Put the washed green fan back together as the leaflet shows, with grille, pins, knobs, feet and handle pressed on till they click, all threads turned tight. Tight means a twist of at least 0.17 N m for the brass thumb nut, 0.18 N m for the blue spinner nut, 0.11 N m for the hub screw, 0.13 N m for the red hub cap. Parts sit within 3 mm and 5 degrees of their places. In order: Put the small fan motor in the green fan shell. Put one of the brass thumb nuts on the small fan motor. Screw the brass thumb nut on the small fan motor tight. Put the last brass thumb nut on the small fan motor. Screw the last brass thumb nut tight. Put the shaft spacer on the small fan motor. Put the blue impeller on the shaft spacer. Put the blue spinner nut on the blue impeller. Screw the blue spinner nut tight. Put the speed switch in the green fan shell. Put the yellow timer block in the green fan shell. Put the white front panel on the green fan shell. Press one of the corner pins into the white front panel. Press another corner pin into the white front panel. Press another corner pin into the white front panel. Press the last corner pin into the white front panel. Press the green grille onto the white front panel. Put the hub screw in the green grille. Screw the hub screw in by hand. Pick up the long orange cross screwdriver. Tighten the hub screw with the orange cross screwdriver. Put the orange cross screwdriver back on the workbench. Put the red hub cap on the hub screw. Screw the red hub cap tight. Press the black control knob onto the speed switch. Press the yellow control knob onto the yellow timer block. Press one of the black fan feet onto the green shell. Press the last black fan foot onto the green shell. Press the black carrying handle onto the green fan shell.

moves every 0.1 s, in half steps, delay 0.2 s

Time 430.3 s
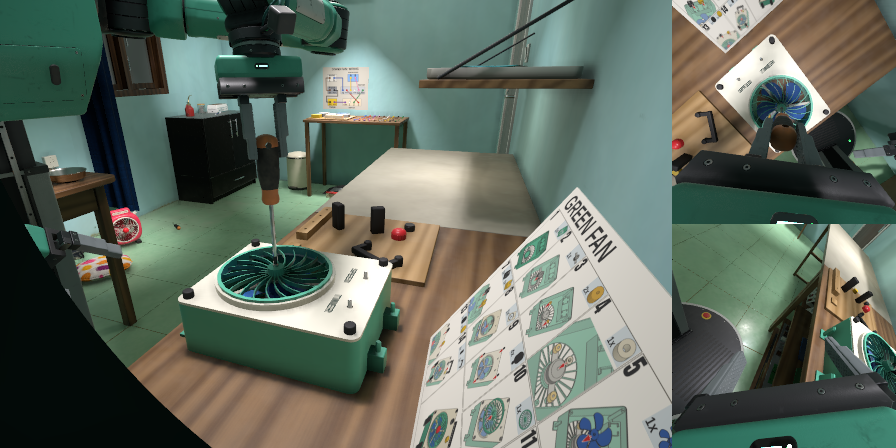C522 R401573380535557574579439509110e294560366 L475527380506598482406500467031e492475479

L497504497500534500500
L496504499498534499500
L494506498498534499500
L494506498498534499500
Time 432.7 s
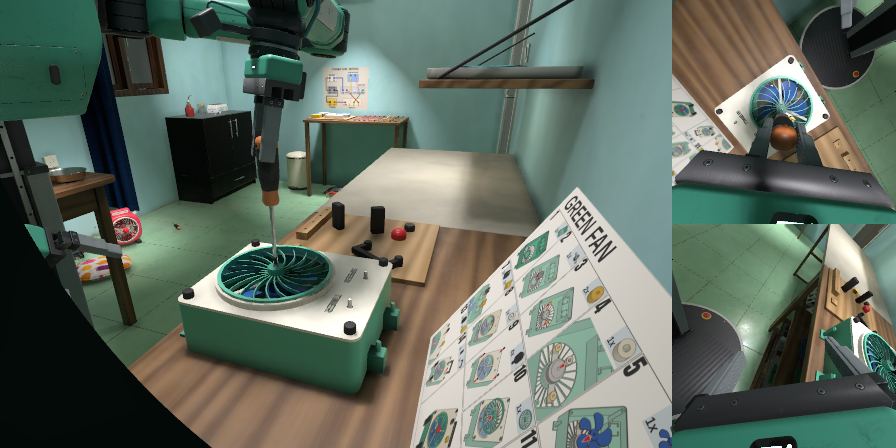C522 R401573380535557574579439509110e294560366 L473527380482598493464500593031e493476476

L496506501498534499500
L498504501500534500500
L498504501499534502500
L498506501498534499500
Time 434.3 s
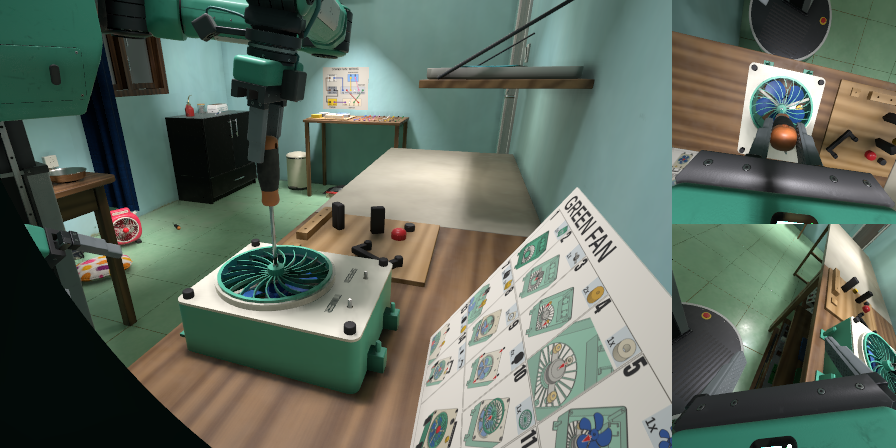C522 R401573380535557574579439509110e294560366 L473527381482598507535499594031e494477469

L498504501498532501500
L498504501498524501500
L496506499498516501500
L496506499500512500500
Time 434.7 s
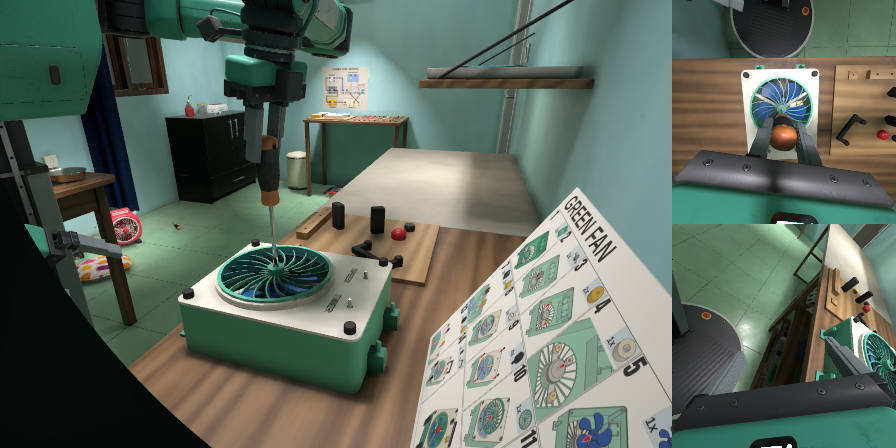C522 R401573380535557574579439509110e294560366 L473527382484598511554500584031e494477467

L496504499500510500500
L498504499498512501500
L498506501498514501500
L498506501498522501500
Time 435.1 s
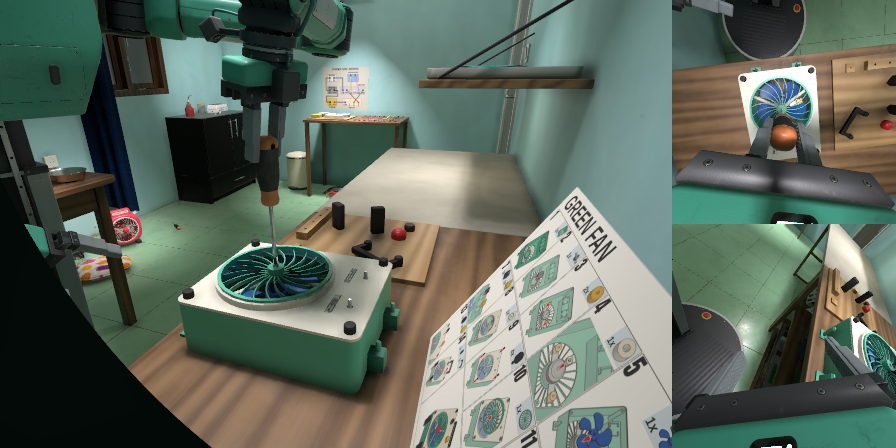C522 R401573380535557574579439509110e294560366 L473527382485598512561499579031e494477466

L498506501498530501500
L498504499500534500500
L496504499500536500500
L498506501499534502500
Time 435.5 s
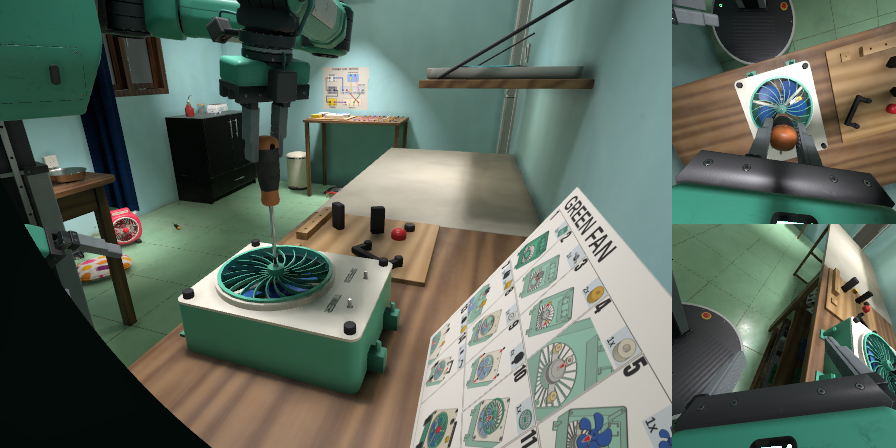C522 R401573380535557574579439509110e294560366 L473527382488598515575499566031e494477465

L498506501498534501500
L498506501498534501500
L498504501499530502500
L498504499499518502500
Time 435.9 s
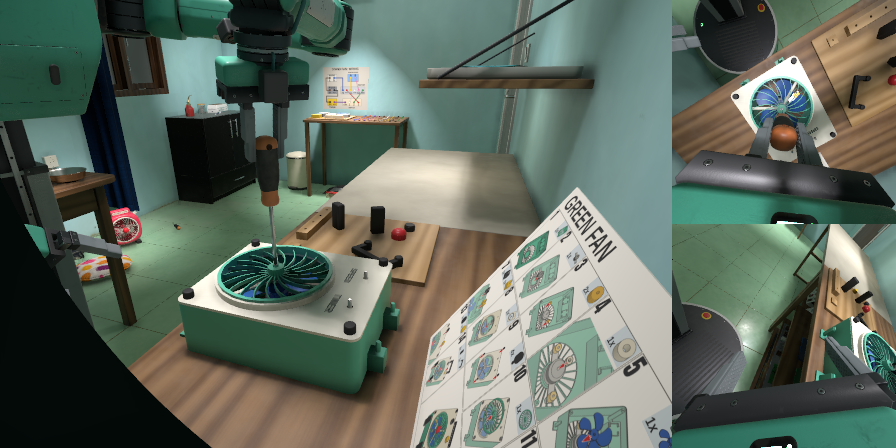C522 R401573380535557574579439509110e294560366 L473527382492598518590499543031e494476464

hold
hold
L496502501
L496498501
L496496501
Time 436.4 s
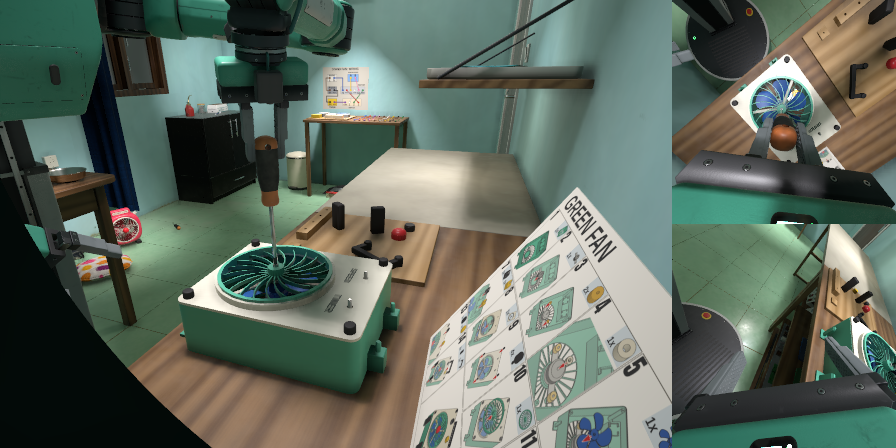C522 R401573380535557574579439509110e294560366 L473527382493598518593499538031e494476463

L494492498498496501500
L494492498498468501500
L494494498498440499500
L496498499500426500500
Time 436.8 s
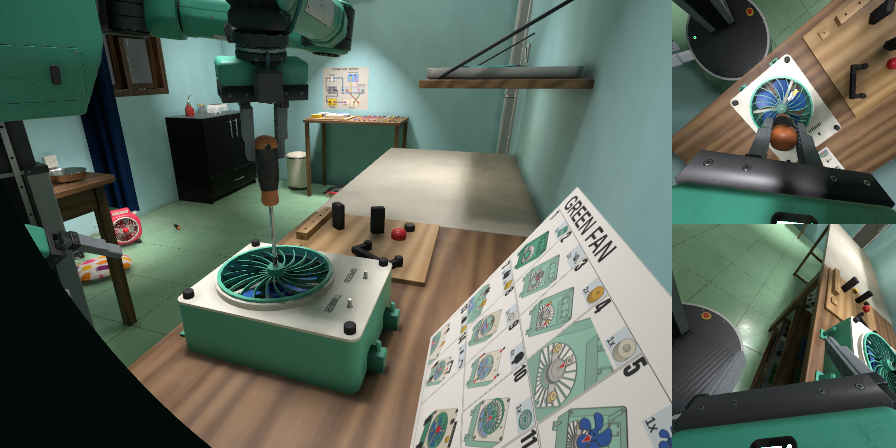C522 R401573380535557574579439509110e294560366 L473527382492598518591500541031e494476464

L497498497500424500500e498500514
L497498497500424500500
L497496497500424500500
L497496497500422500500
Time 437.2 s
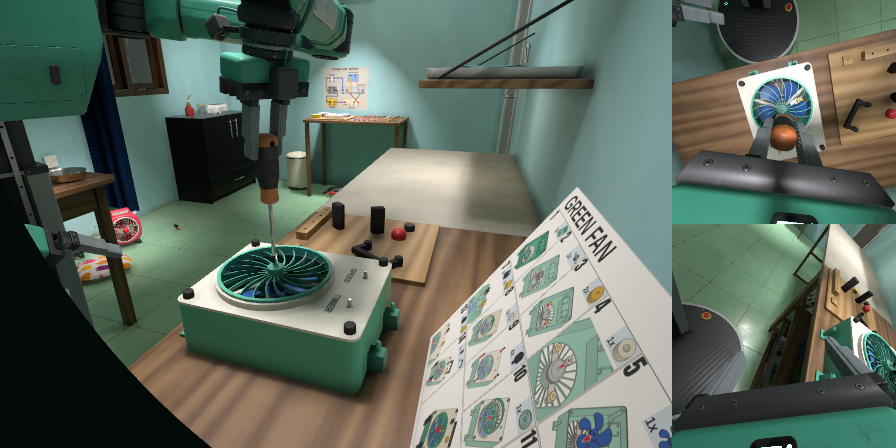C522 R401573380535557574579439509110e294560366 L473526382484598511557500582031e494477468

L497498497500422500500
L499500498500424500500e497500528
L499498498500424500500
L499496498500424500500
